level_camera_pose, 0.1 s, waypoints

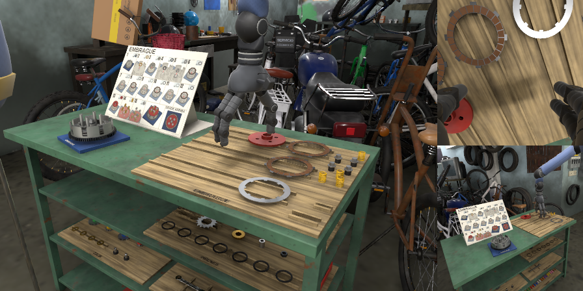R 74 301 853, -1 100 1, -86 -1 -50, 134, tips 0 -79 177, 15 78 178, -15 77 178. Base. Camera 403, 0 37 93, 100 0 0
R519575463499600501414499450134t500500500i500500500m500500500 B500500500

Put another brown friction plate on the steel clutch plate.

R537580458499600501414500449134t500499500i500499499
